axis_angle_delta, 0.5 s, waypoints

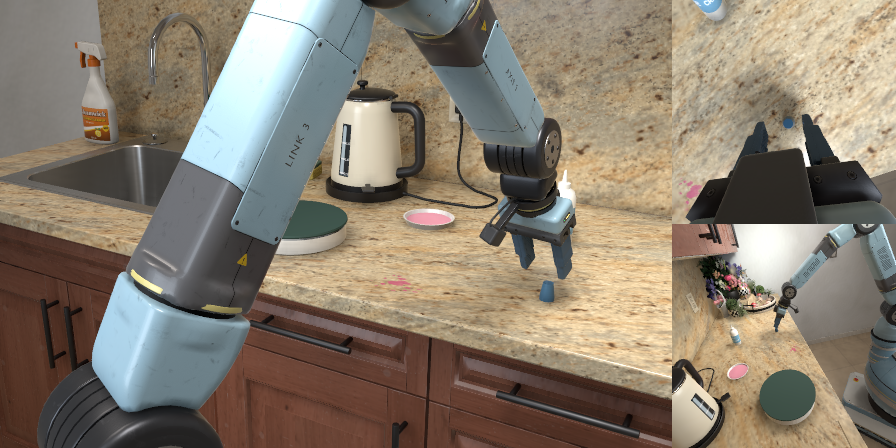R 770 354 972, 38 25 -89, 55 -83 0, 50. Camera 193 -613 1425, 24 91 -34, 97 -25 0

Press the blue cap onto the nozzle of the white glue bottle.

position: 0.4 -0.3 -2.9; gripper: 4.0
